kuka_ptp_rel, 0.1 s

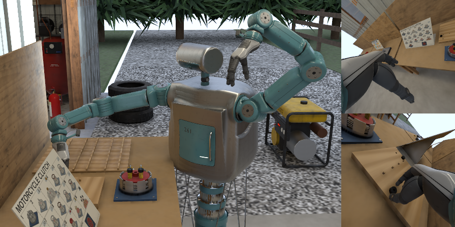R joints 82 50 -73 60 108 -63 -53, 610 -343 48, 0 0 -100, 57 82 0, 17, tips 15 24 124, 15 70 126, 6 44 74. L joints 22 130 42 101 -53 93 -145, 325 306 496, 0 0 -100, -100 0 0, 96, tips 15 12 123, 21 -106 124, 4 -106 125. Torso joints 275. Base. Camera 1563 1000 776, -75 -60 -28, -63 78 0

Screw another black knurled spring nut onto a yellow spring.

R: PTP_REL {A1 -0.30, A2 -0.02, A3 0.05, A4 -0.02, A5 -0.01, A6 0.23, A7 -0.15}
